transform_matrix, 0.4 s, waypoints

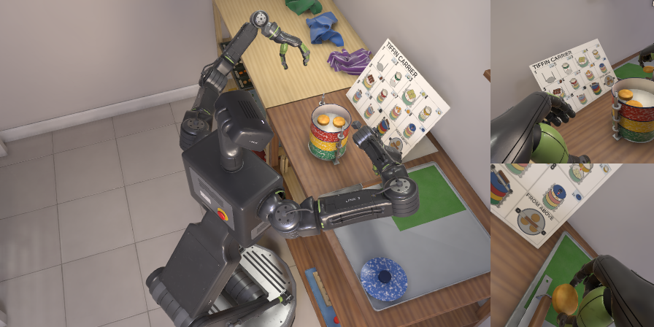R 523 -239 934, -8 -16 -98, 90 -44 0, 27, tips 15 18 124, 15 75 125, 6 44 64, -10 41 58, -21 42 52. L 587 279 1069, -14 -44 -89, -77 62 -18, 60, tips 15 -9 125, 21 -85 125, 4 -84 125, -12 -85 122, -27 -87 109. Base. Camera -470 -662 2286, 38 47 -80, 74 -67 -4
right matrix: 0.434 0.897 -0.084 0.523 0.882 -0.442 -0.162 -0.239 -0.182 -0.004 -0.983 0.934; gripper: 0.027; thumb: 0.015 0.018 0.124; index: 0.015 0.075 0.125; middle: 0.006 0.044 0.064; ring: -0.010 0.041 0.058; little: -0.021 0.042 0.052
left matrix: -0.627 -0.766 -0.139 0.587 -0.656 0.616 -0.436 0.279 0.420 -0.182 -0.889 1.069; gripper: 0.060; thumb: 0.015 -0.009 0.125; index: 0.021 -0.085 0.125; middle: 0.004 -0.084 0.125; ring: -0.012 -0.085 0.122; little: -0.027 -0.087 0.109
base: 0.000 0.000 0.000

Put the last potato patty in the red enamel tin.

right matrix: 0.442 0.893 -0.086 0.553 0.878 -0.450 -0.161 -0.161 -0.183 -0.004 -0.983 1.000; gripper: 0.012; thumb: 0.015 0.025 0.123; index: 0.016 0.068 0.124
left matrix: -0.628 -0.766 -0.138 0.587 -0.655 0.616 -0.437 0.280 0.420 -0.184 -0.889 1.069; thumb: 0.015 -0.009 0.124; middle: 0.004 -0.085 0.125; ring: -0.012 -0.086 0.122; little: -0.027 -0.086 0.109
